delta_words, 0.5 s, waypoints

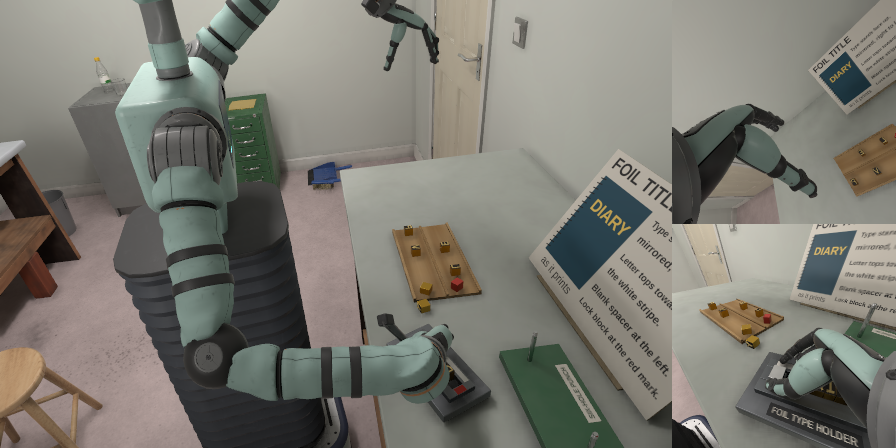R 91 657 571, -32 71 63, 91 4 42, 16, tips 13 21 105, 12 62 105, 5 37 52. L 127 244 921, 0 100 0, -98 0 -22, 81, tips 13 10 103, 18 -89 104, 3 -90 105. Base. Camera 1554, -6 56 83, 100 10 0

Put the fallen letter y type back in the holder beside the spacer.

R right 4 up 40 away 18 tipnear 11 ccw 12 tipright 6 open 2t500497500i500498501m500500508 L away 1 tipaway 0 B500499500
